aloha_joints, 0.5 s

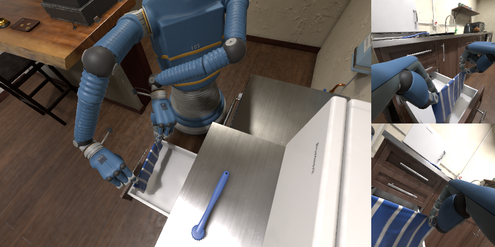R joints 112 18 -40 91 -62 88 35, 713 -561 242, 49 27 -83, 73 40 56, 0, tips 27 62 196, 30 87 198, 11 72 101, -19 69 90. L joints 89 -23 70 90 32 91 -33, 542 -386 242, 37 -40 -84, -92 -28 -27, 0, tips 27 -59 198, 31 -83 200, 11 -72 101, -19 -69 90. Torso joints 68. Camera 1013 -290 1109, -50 7 -86, 33 94 -11
[1.555, -0.404, 1.225, 1.562, 0.553, 1.587, -0.583, 0.00, 0.027, -0.059, 0.198, 0.031, -0.083, 0.200, 0.011, -0.072, 0.101, -0.019, -0.069, 0.090, 1.952, 0.316, -0.703, 1.591, -1.074, 1.528, 0.608, 0.00, 0.027, 0.062, 0.196, 0.030, 0.087, 0.198, 0.011, 0.072, 0.101, -0.019, 0.069, 0.090, 0.068]

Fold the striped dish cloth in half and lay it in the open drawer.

[1.561, -0.401, 1.235, 1.569, 0.555, 1.592, -0.589, 0.00, 0.028, -0.069, 0.196, 0.032, -0.074, 0.197, 0.011, -0.072, 0.101, -0.019, -0.069, 0.090, 1.960, 0.311, -0.710, 1.596, -1.074, 1.530, 0.612, 0.00, 0.027, 0.064, 0.196, 0.031, 0.085, 0.198, 0.011, 0.072, 0.101, -0.019, 0.069, 0.090, 0.026]
